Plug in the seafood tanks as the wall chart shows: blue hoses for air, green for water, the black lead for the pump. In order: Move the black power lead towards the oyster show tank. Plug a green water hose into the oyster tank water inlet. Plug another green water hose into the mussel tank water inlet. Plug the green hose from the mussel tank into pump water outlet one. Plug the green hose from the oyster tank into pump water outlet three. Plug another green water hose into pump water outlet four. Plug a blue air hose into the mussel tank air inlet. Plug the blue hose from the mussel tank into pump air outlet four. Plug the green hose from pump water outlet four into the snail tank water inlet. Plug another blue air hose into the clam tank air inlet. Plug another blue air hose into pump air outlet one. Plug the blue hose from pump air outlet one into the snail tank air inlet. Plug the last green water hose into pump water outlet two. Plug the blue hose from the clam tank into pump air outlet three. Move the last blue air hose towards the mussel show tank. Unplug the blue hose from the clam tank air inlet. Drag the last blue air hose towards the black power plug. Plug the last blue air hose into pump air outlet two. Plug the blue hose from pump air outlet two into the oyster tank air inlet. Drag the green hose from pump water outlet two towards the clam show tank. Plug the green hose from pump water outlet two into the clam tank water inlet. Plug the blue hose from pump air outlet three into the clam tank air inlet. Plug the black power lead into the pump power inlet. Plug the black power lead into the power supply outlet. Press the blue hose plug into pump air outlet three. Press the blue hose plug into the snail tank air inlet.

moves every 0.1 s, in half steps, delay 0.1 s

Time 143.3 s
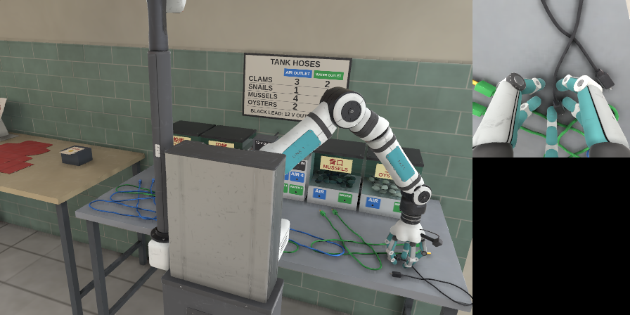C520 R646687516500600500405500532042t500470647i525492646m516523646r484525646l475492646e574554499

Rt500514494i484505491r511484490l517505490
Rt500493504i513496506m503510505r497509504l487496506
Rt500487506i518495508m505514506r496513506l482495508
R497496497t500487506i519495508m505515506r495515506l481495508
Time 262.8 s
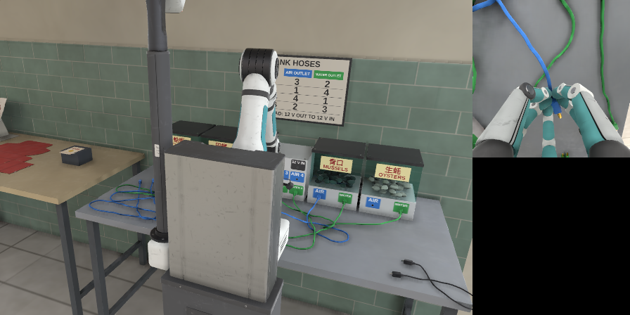C520 R535669577499600500400499504011t500489645i512498645m512510646r487507645l494498641e518530512

R557478550508588499500
R562490554510586501500
R563496555513586500500
R563498555514588502500
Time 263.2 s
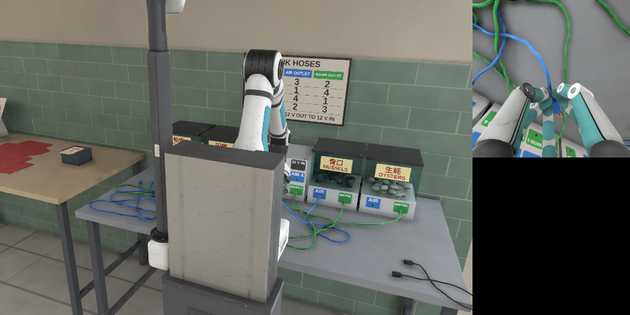C520 R547664589501600506424497565011t500489645i512498645m512510646r487507645l494498641e521531515

R563498555515586504500
R559500554516580506500
R552504554516572506500
R540508549512552505500
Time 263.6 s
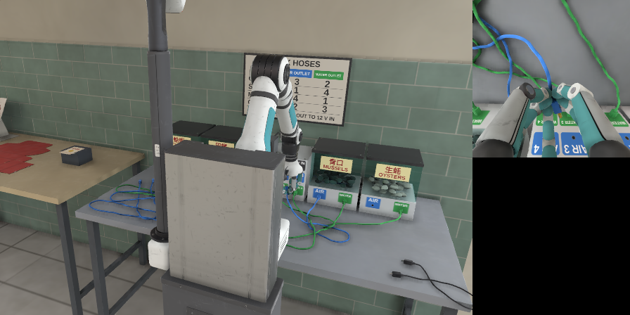C520 R561664601505599514478487597011t500489645i512497645m512510646r487507645l494498641e527535522

R528510544509534502500
R517508533507518501500
R509506521
hold
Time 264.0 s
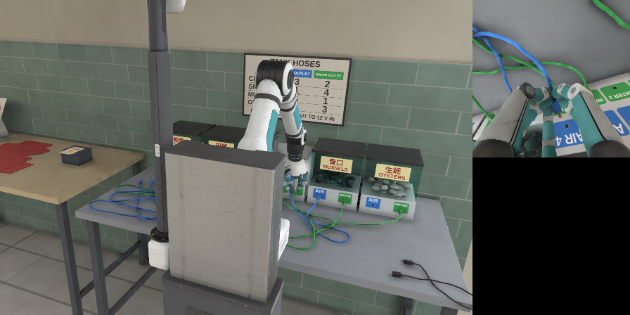C520 R567666612507598519507480598011t500489645i512498645m512510646r487507645l495498641e530539528

hold
hold
R503490518501498498500
R509486536
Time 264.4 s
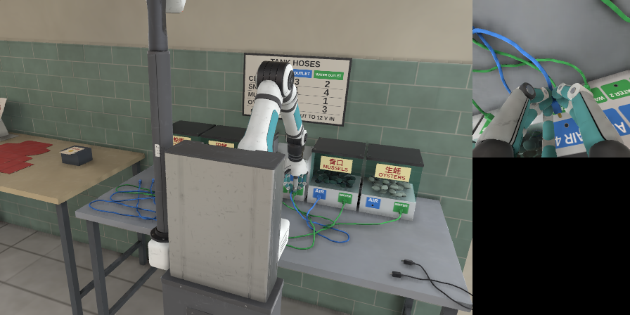C520 R568667613507598520507480598011t500489645i512498645m512510646r487507645l495498641e531540529

R509492533
R506498521
R504500514500500500500
R505500509
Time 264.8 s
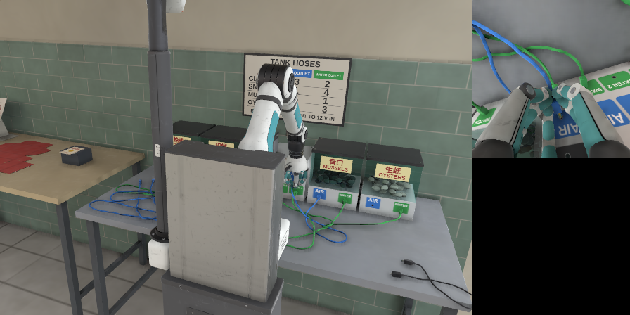C520 R569665620508598520506479598011t500489645i512498645m512510646r487507645l495498641e532543532

R503492505503500500500
R502484501507500498500
R502478501511500496500
R502478501514500493500l511504492
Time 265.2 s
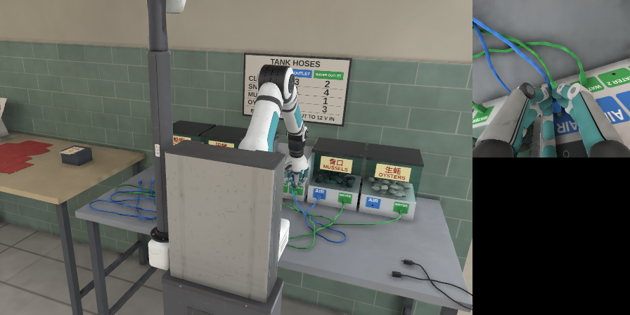C520 R570664621508597522506478597011t500489645i512497645m512510646r487507645l495498641e532543532

R503484503515500494500
R503488503514500496500
R503494503508500496500t500511494i483505489m485488489r515489490l508503495
Rm485488489r515488489l508503495
